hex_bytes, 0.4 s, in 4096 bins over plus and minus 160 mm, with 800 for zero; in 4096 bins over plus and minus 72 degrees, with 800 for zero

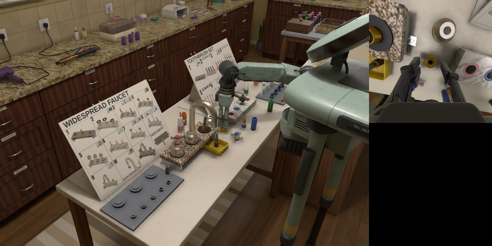R 184 751 1203, 0 100 0, 34 0 94, 48. Base. Camera 1664, 0 54 84, 100 0 0

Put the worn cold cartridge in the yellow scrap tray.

8D26D33B7800800800994800800800
